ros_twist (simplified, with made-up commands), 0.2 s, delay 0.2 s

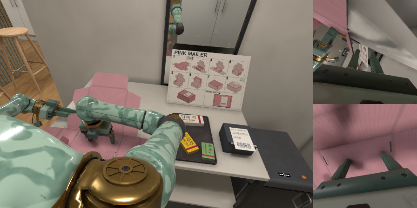R 442 -20 16, 14 0 -99, 1 -100 0, 90. L 555 167 38, 21 -92 -33, 92 30 -25, 31. Base. Camera 14 -288 597, 78 7 -63, 13 -99 5

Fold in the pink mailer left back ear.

right_twist: {linear: {x: 0.000, y: 0.000, z: 0.000}, angular: {x: 0.00, y: 0.00, z: 0.00}}
right_gripper: {position: 0.090}
left_twist: {linear: {x: -0.075, y: -0.061, z: 0.025}, angular: {x: -0.09, y: 0.02, z: -0.33}}
left_gripper: {position: 0.050}
cmd_vel: {linear: {x: 0.000, y: 0.000}, angular: {z: 0.00}}
